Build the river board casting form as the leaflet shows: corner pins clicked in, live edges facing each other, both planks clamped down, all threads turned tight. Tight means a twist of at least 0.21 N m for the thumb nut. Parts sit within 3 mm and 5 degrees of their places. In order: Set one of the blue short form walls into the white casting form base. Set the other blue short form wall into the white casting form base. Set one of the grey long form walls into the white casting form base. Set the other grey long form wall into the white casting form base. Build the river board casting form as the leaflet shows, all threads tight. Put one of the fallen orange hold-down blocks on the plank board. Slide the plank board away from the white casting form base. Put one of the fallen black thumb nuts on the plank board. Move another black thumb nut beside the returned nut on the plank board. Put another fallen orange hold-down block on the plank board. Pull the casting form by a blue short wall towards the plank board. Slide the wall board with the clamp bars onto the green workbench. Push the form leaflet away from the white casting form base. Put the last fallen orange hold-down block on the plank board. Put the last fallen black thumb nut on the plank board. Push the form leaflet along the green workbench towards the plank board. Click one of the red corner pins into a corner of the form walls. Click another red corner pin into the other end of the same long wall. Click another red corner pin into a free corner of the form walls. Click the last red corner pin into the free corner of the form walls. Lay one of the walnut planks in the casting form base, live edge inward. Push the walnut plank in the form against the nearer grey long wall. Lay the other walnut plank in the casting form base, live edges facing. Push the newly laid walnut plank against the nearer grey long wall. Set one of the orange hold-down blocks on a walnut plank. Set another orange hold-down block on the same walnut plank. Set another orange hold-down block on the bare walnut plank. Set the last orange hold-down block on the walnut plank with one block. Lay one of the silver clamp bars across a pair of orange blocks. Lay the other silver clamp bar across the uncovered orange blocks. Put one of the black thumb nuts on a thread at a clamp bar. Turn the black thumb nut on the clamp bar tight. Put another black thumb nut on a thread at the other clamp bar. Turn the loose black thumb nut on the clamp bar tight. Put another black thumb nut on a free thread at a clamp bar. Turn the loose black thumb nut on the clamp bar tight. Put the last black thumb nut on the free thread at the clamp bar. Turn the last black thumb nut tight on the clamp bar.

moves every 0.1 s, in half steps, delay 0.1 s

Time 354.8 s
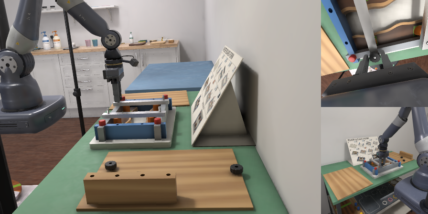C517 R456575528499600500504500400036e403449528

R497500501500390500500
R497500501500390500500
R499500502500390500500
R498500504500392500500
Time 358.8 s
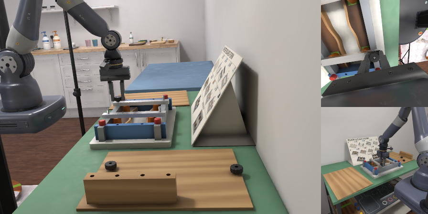C517 R455576528499600500401499510029e403449528

R498502504500612500500
R498502504500610500500
R498502504500610500500
R498502504500600500500
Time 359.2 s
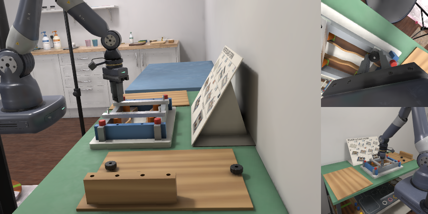C517 R455576528499600500442499581029e403449528

R498502504500562500500
R498502504500524500500
hold
hold
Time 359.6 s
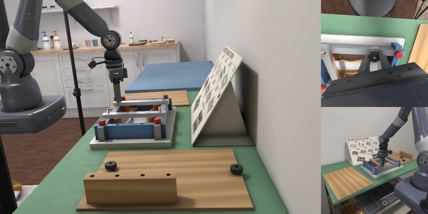C517 R455576528499600500477500597029e403449528

R498502504500454500510
R498502504500406500508
R498502504500388500500
R498500504500388500500
